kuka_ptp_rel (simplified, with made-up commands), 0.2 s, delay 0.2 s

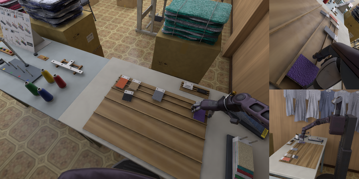R joints 61 50 -92 61 129 -52 -92, 492 -259 814, -1 1 -100, 19 98 1, 74, tips 12 -5 105, 18 81 107, 3 83 105, -11 72 102, -23 78 91. Torso joints 726. Base. Head 15 54. Camera 121 16 1438, 56 15 -81, 26 -96 0

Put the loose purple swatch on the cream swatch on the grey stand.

GRIP(80.6)
SET_ring({ring_x -0.7, ring_y -0.1, ring_z -1.7})
SET_little({little_x -0.8, little_y 0.8, little_z -10.7})
